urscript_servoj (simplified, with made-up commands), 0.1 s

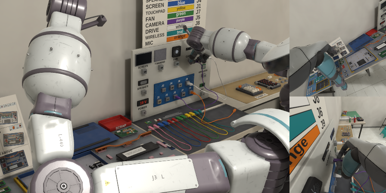R joints 125 39 -92 54 48 -80 129, 1035 -537 245, 56 -3 -82, -15 -99 -6, 0, tips 22 43 133, 28 69 136, 9 56 78. L joints 130 78 -56 110 86 -98 30, 607 461 483, 0 0 -100, -100 0 0, 119, tips 21 14 152, 30 -130 154, 6 -130 154. Torso joints 380. Base. Camera -397 959 887, 72 -58 -38, -63 -78 1
right: servoj([2.1839, 0.6847, -1.6144, 0.9365, 0.8344, -1.3966, 2.2515])
right: rq_move(255)
right: set_thumb([0.022, 0.043, 0.133])
right: set_index([0.028, 0.069, 0.136])
right: set_middle([0.009, 0.056, 0.078])
left: servoj([2.2635, 1.3527, -0.9776, 1.9179, 1.5082, -1.7045, 0.5300])
left: rq_move(0)
left: set_thumb([0.021, 0.014, 0.152])
left: set_index([0.030, -0.130, 0.154])
left: set_middle([0.006, -0.130, 0.154])
set_torso([0.380])
set_base([0.000, 0.000, 0.0000])

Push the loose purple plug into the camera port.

right: servoj([2.1837, 0.6827, -1.6123, 0.9333, 0.8353, -1.3963, 2.2466])
right: set_thumb([0.025, 0.054, 0.128])
right: set_index([0.030, 0.058, 0.130])
left: servoj([2.2629, 1.3514, -0.9784, 1.9165, 1.5073, -1.7040, 0.5297])
set_base([0.000, 0.000, 0.0002])
